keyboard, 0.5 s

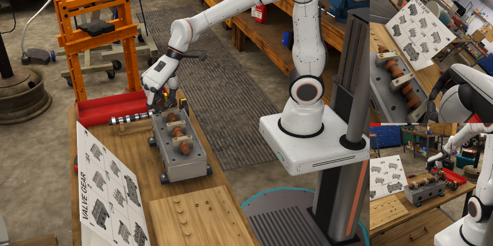R -121 806 1280, -1 100 1, -78 0 -62, 0, tips 24 54 154, 26 78 156, 9 64 89, -14 61 80, -31 59 72. Base. Camera 958, -3 56 83, 100 5 0

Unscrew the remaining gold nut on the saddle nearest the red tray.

> f1 s2 q45
